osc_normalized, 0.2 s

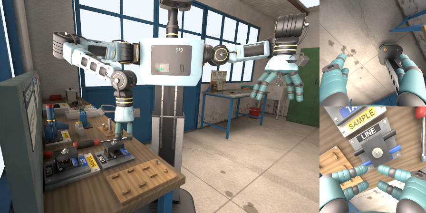R 391 -159 72, 0 0 -100, -98 -20 0, 17, tips 19 -17 109, 19 17 109, -19 16 109, -19 -16 109. L 365 360 253, 0 0 -100, 0 -100 0, 112, tips 19 66 131, 19 -66 131, -19 -66 131, -19 66 131. Base. Camera 922 -12 327, -97 -4 -22, -5 100 3

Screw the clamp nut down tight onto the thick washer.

[0.060, 0.284, 0.001, -0.004, 0.001, 0.241, 0.70, 0.000, 0.000, 0.000, 0.000, 0.000, 0.000, 0.000, 0.000, 0.000, 0.000, 0.000, 0.000, 0.000, 0.000, 0.000, 0.000, 0.000, 0.000, -1.00, 0.000, 0.000, 0.000, 0.000, 0.000, 0.000, 0.000, 0.000, 0.000, 0.000, 0.000, 0.000, 0.000, 0.000, 0.000]
